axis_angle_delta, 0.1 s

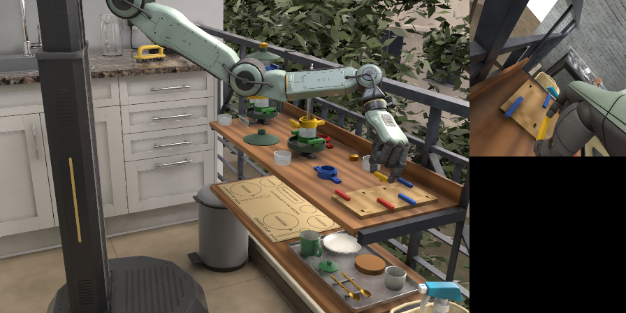R 724 -390 58, -17 -4 -98, 23 -97 0, 32, tips 19 21 149, 19 90 150, 8 54 76, -13 52 67. Base. Camera 78 -1511 570, 19 91 -36, 98 -20 1

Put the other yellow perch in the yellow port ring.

position: -1.0 2.4 1.1; rotation: 0.28 0.05 -0.96 0.1; gripper: 1.7; thumb: 0.1 2.0 -0.4; index: 0.3 -2.0 -0.4; middle: 0.0 0.0 0.0; ring: 0.0 0.0 0.0
base: 0.0 0.0 0.0
